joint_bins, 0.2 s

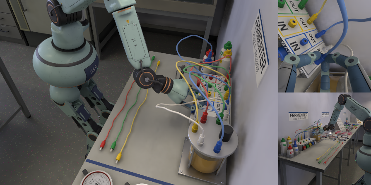R joints 28 45 101 -59 -48 95, 645 -188 143, 86 23 -45, 41 -84 36, 7, tips 0 -17 145, 5 6 142, -6 6 143. Torso joints 289. Base. Camera 602 -827 756, -23 69 -69, 95 31 -1

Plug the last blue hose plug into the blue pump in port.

131 133 124 114 105 152 11 128 129 128 127 127 127 129 127 127 128 128 128 128
